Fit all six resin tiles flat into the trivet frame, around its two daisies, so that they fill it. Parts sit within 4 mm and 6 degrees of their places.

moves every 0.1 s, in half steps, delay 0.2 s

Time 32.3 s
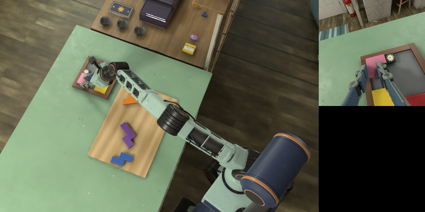C565 R433935488443579523537500593026e524854406

hold
hold
R500502500500500500510
R500502500500500500509
hold
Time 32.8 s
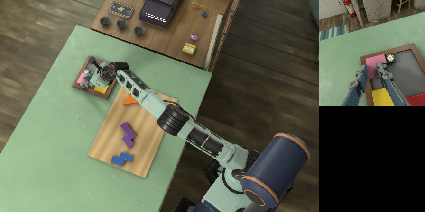C565 R432935488443579523537500593026e524854406

hold
R501500502
R501488502
R502476499500502500540
R509470487500514500540
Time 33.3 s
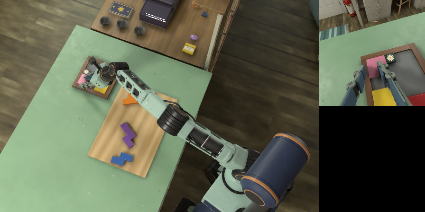C565 R433934488443579523537500593035e524854406

R520478472500526500540
R528484459500538500540
R537488454502546499540
R539490449502550499532
R539492449501552497500
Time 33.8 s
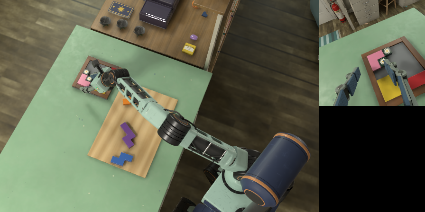C565 R438929482449579535557501582075e525847394

R540494451501552497500
R540496451502552499500
R540496451502552499500
R542498450501552497500
R542500450501552497500
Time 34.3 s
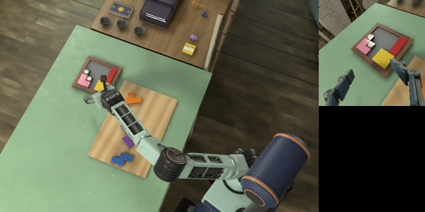C565 R449927468470579554588501547100e521852364

R542502450502552499500
R541504448502552499500
R541506448499554498500
R542506450499552498500
R545508451499552498500
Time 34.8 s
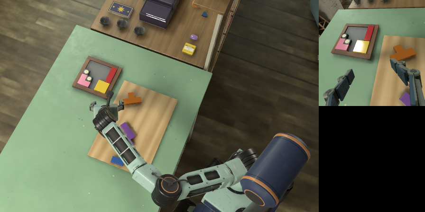C565 R460927454499579562600501501099e519869345

R544510449499552498500
R542512450499552498500
R542514450499552498500
R540518451499552498500
R536520455499552498500
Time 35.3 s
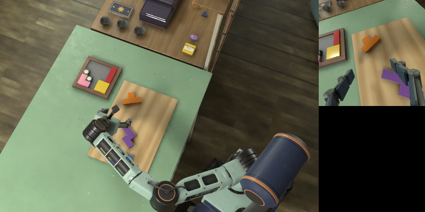C565 R472929441527579555589501455099e517879343

R532522461499550498500
R524520472497542499500
R517518480497532499500
R509512491500518500500
R503504496500506500500
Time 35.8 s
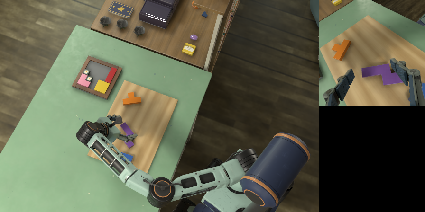C565 R479934431548579538562500422099e514884348

hold
R500500500
R500504500
R500514500
R500522500
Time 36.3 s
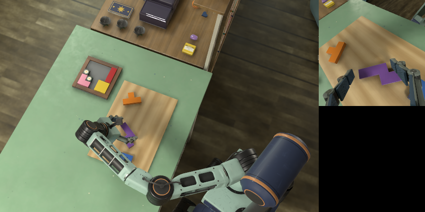C565 R480935430550579536558500419099e513885350

R498520501
R500510500500502500474
hold
hold
hold
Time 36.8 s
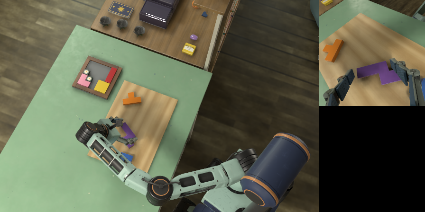C565 R480939430550579535557500418096e513887350

hold
hold
R500498500
R500482500
R497466504500496500500
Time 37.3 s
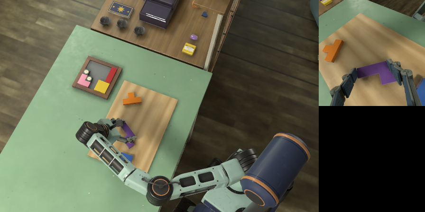C565 R480939430550579535557500418082e513887350

R491462513500486500500
R484468526500474500500
R479472538500462500500
R472474548500454500500
R468478552500450500500
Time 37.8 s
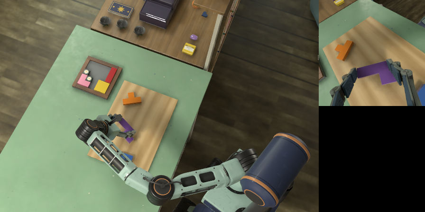C565 R478931434545579542568500427082e514883349

R467484555502448499500
R467488555502448499500
R466490553500448500500
R466492553500448500500
R467492555501448502500
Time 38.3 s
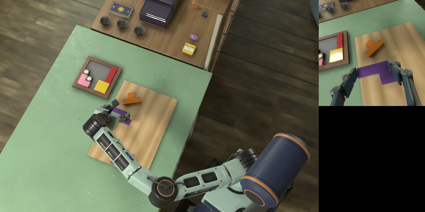C565 R469926448522579557594499466082e516877346

R466496553501450502500
R464498554501450502500
R465500556501448502500
R467502555500448500500
R469504554498448501500
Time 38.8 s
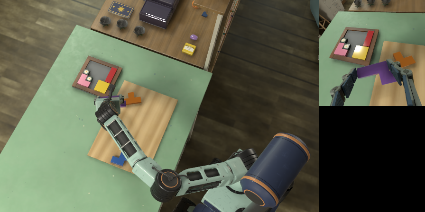C565 R460925463493579561599500513082e518867349

R466506553499448503500
R467506555499448503500
R467508555498448501500
R469512554499448503500
R469514549499450503500
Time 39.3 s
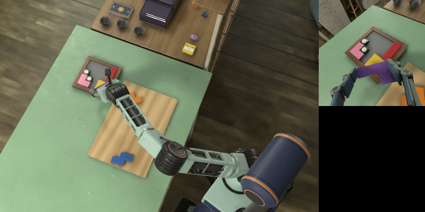C565 R452927478465579550582499557082e522850369

R472514543499450503500
R476516537499450503500
R483516529499458503500
R488514520499468503500
R493508508499482503500
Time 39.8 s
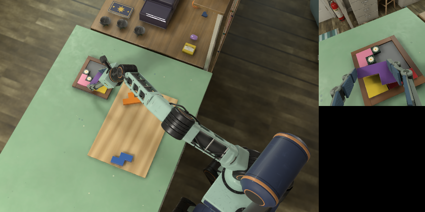C565 R444931490446579530548500588082e528844399

hold
hold
hold
hold
R500504500
R501506502
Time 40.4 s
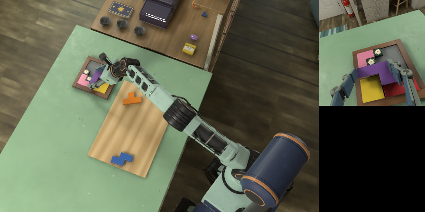C565 R443932491442578523538501592082e530846408

R501508502
R500506500
R499508498
R500510500
R500510500
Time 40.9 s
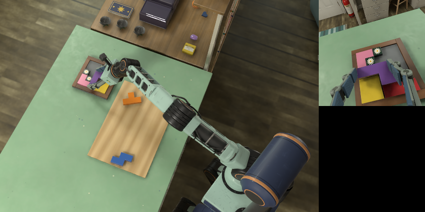C565 R443934492442578523538501592082e529847408

R500510500
R499510498
R501508497
R501506497
R501504497
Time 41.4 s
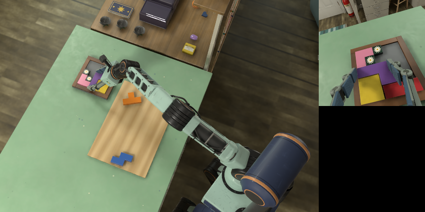C565 R443937491442578523538501592082e529848409

hold
hold
R500504500499500498510
R500504500499500498509
hold
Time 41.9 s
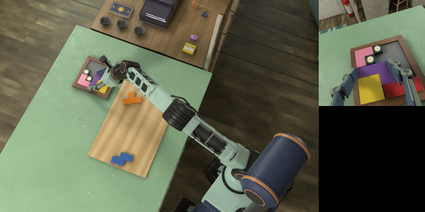C565 R443937491442578523538501592082e529848409

hold
R500496500
R500484500
R502472499500502500460
R507472496500514500460
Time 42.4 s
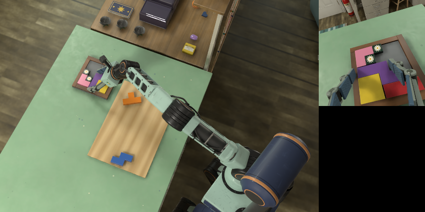C565 R443937491443579523538501592091e529848409

R514478493500528500460
R521480489502540499469
R528480488502548499500
R529482487500552500500
R533486486499554498500
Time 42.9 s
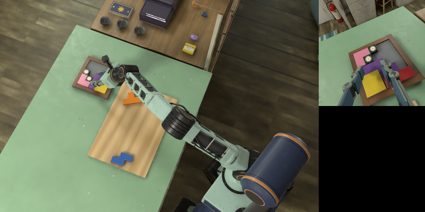C565 R447931489449579535558501581043e528844399

R533490486501554497500
R533492486501554497500
R536494486501554497500
R538494486502554499500
R536496482502554499500
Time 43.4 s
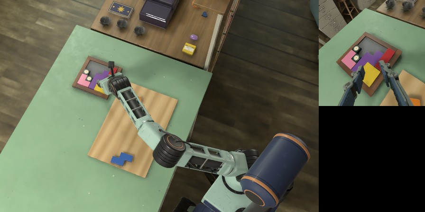C565 R456927486473579554590501544043e520851376

R536498482501554497500
R537502484501554497500
R538502486499552498500
R537502484499552498500
R537504484499554498500
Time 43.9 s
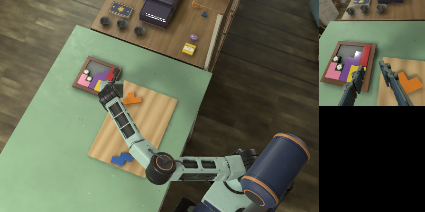C565 R466926481502579561600501496043e514868365

R537506484500554500500
R538506483500552500500
R538508483499552498500
R537510484497554499500
R537510484498552501500
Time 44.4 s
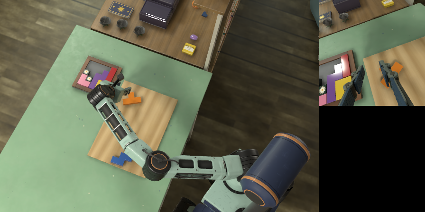C565 R476927476531579552586500449043e510878371

R537510484500552500500
R534514483500552500500
R533518486498552501500
R529518486498554501500
R523518488498552501500
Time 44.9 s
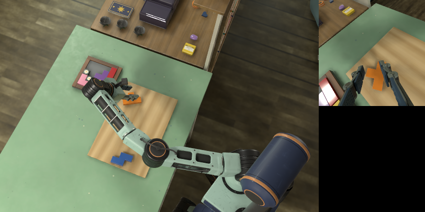C565 R485930471552580532552501415043e510883385

R516518492498542501500
R511514495498530501500
R505508497498516501500
R502502499
hold
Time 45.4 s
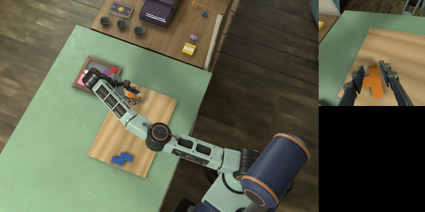C565 R490934469560580510517500401043e512886402

hold
R500512500
R500522500
R500520500
R500510500500502500474
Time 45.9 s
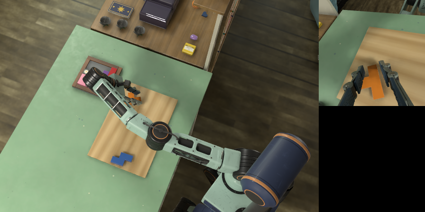C565 R490935469559580509516500401043e513886403

R500504500
hold
hold
hold
hold
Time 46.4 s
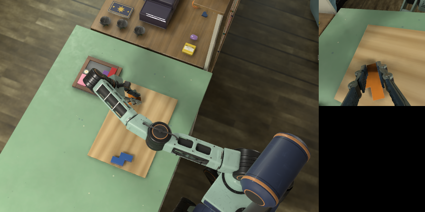C565 R490938469559580509515500401027e512887403

R500496500
R500482500
R498466501500498500500
R493464508500486500500
R486470516500474500500
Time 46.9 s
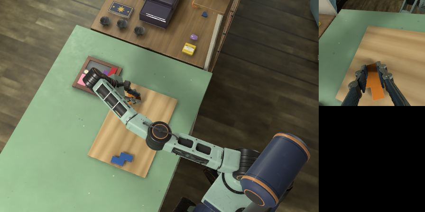C565 R489935469559580509515500401026e513887403

R478476522500460500500
R472478530500452500500
R469480531500448500500
R468484534502446499500
R465486533502446499500
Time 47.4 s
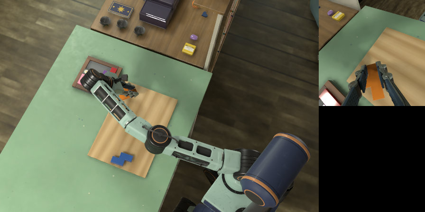C565 R484928474553580527546499411026e512883398

R465488533502446499500
R466490535501446502500
R465492533501448502500
R463494534503448501500
R463496534502446499500
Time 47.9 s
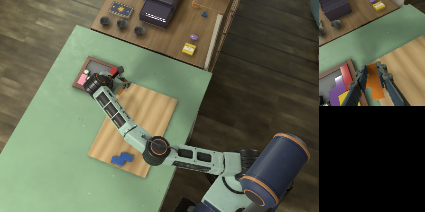C565 R476925484534580549583499444026e510879386

R465498533500446500500
R465498533499448503500
R463500534501448502500
R463500534501446502500
R465502533501446502500
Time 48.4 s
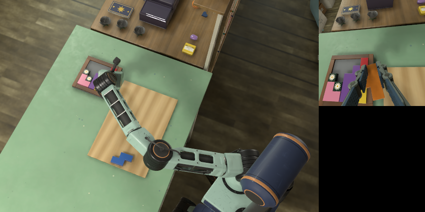C565 R466924493506580559599500490026e511873379

R468504534498448501500e522446536
R465506533498448501500
R465506533499448503500
R466506531499446503500
R467508532499446503500
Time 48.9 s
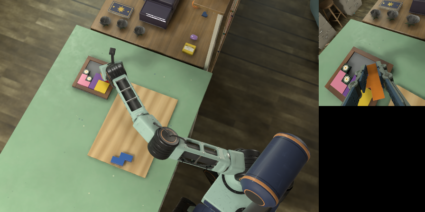C565 R457925502478580556593499538026e516861386

R467510532499448503500
R468514530498446501500
R472516525498446501500
R478516522499448503500
R483514515498458505500
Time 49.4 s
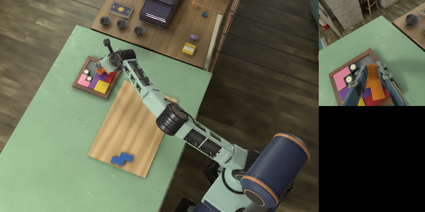C565 R448928510454580538563499578026e524856407

R489512510497468504500
R496506504498482501500
hold
hold
R500500500
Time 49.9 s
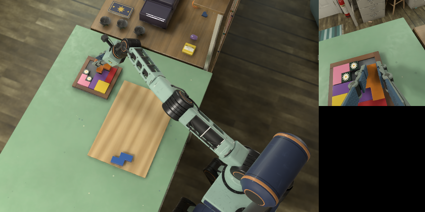C565 R445931514444580522538501593026e530862424

hold
R497504499500498500500
R497506499
R498508501
R498508501
R500508500
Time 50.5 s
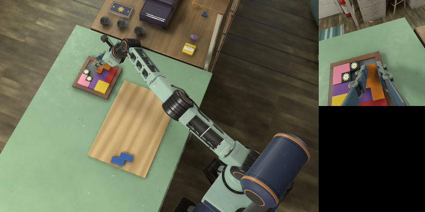C565 R444932513443580522537501593026e530862425

R500510500
R499510498
R500512500
R500510500
R503508501
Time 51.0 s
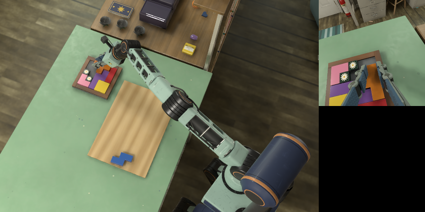C565 R444934514443579522537501593026e529863425

R503504501
R503502501
R502502499
hold
R500502500
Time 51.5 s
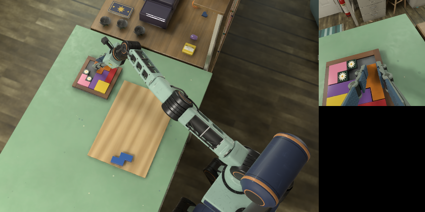C565 R444936514443579522537501593026e529864425

hold
R500502500500500500510
R500502500500500500509
hold
hold
hold
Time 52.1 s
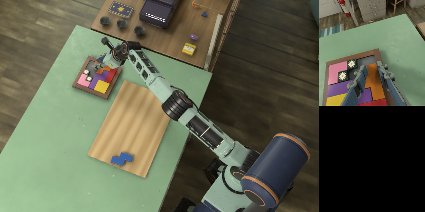C565 R445936513443579522537501593035e529863425

R501492502
R500478500500500500536
R504470485500494500500
R511470456500484500500
R521476431500476500500
